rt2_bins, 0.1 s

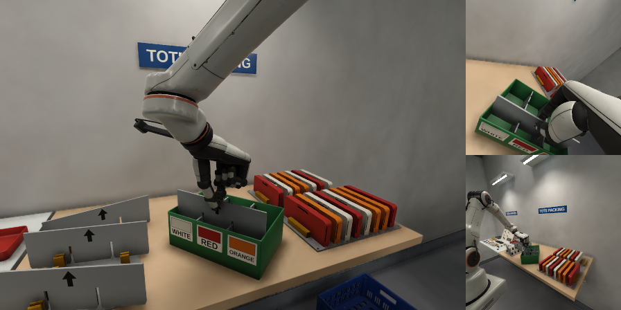R 648 61 143, 3 -8 -100, 29 -95 9, 0, tips 22 57 176, 23 76 178, 9 64 89, -14 61 80, -31 59 73. Base. Camera 220 375 395, 74 -63 -24, -64 -77 2

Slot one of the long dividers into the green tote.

0 128 128 119 128 128 128 255 128 128 128 128 128 128 128 128 128 128 128 128 128 128 128 128 128 128
